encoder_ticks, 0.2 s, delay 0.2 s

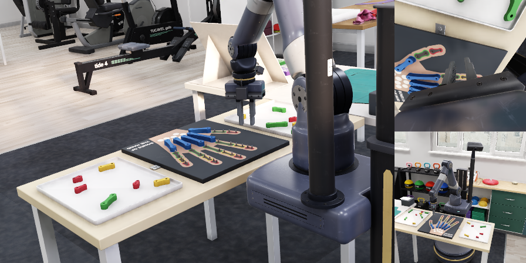R joints 16 32 104 1 44 42, 428 -101 865, 0 1 -100, -85 -52 -1, 23. Torso joints 470. Base. Camera -728 968 1375, 75 -57 -32, -63 -77 -10
2227,2412,3227,2059,2553,2529,23,470,0,0,2048

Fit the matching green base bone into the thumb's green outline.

2394,2399,3257,2047,2538,2551,23,470,0,0,2048
